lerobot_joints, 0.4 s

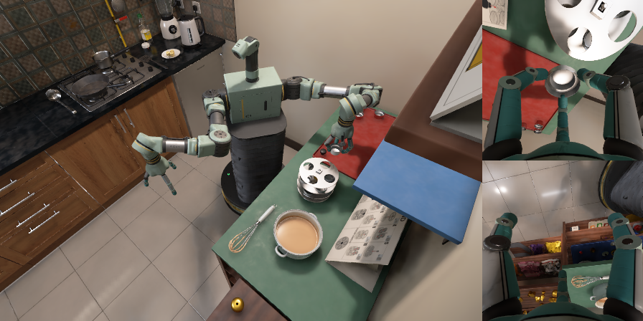R joints 98 -4 74 94 31 134 -52, 427 -484 188, 0 0 -100, 0 100 0, 142, tips 0 -82 147, 71 41 147, -71 41 147. L joints 102 57 -75 111 -131 143 -84, 426 308 209, 0 0 -100, 9 -100 0, 53, tips 0 34 146, 29 -17 146, -31 -17 146. Torso joints 244. Base. Camera 1110 -201 1069, -63 6 -77, 17 98 -6
{"right_j1.pos": 97.7, "right_j2.pos": -4.3, "right_j3.pos": 74.1, "right_j4.pos": 94.1, "right_j5.pos": 31.3, "right_j6.pos": 134.0, "right_j7.pos": -51.7, "right_grip.pos": 100, "right_thumb_x.pos": 0.0, "right_thumb_y.pos": -81.8, "right_thumb_z.pos": 146.7, "right_index_x.pos": 70.7, "right_index_y.pos": 40.8, "right_index_z.pos": 146.7, "right_middle_x.pos": -70.7, "right_middle_y.pos": 40.8, "right_middle_z.pos": 146.7, "left_j1.pos": 101.9, "left_j2.pos": 57.1, "left_j3.pos": -75.3, "left_j4.pos": 110.7, "left_j5.pos": -131.2, "left_j6.pos": 143.2, "left_j7.pos": -83.9, "left_grip.pos": 37, "left_thumb_x.pos": 0.0, "left_thumb_y.pos": 33.9, "left_thumb_z.pos": 146.2, "left_index_x.pos": 29.4, "left_index_y.pos": -17.1, "left_index_z.pos": 146.0, "left_middle_x.pos": -30.8, "left_middle_y.pos": -17.5, "left_middle_z.pos": 146.3, "t1.pos": 244.1, "forward.pos": 0.0, "left.pos": 0.0, "turn_left.pos": 0.0}

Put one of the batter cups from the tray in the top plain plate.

{"right_j1.pos": 97.8, "right_j2.pos": -4.4, "right_j3.pos": 74.2, "right_j4.pos": 94.2, "right_j5.pos": 31.2, "right_j6.pos": 134.0, "right_j7.pos": -51.8, "right_grip.pos": 100, "right_thumb_x.pos": 0.0, "right_thumb_y.pos": -81.8, "right_thumb_z.pos": 146.7, "right_index_x.pos": 70.7, "right_index_y.pos": 40.8, "right_index_z.pos": 146.8, "right_middle_x.pos": -70.7, "right_middle_y.pos": 40.8, "right_middle_z.pos": 146.8, "left_j1.pos": 98.6, "left_j2.pos": 48.2, "left_j3.pos": -74.8, "left_j4.pos": 106.1, "left_j5.pos": -132.0, "left_j6.pos": 139.3, "left_j7.pos": -80.0, "left_grip.pos": 27, "left_thumb_x.pos": 0.0, "left_thumb_y.pos": 26.2, "left_thumb_z.pos": 144.0, "left_index_x.pos": 20.1, "left_index_y.pos": -11.7, "left_index_z.pos": 143.2, "left_middle_x.pos": -20.3, "left_middle_y.pos": -11.0, "left_middle_z.pos": 143.4, "t1.pos": 244.1, "forward.pos": 0.1, "left.pos": -0.2, "turn_left.pos": 0.0}
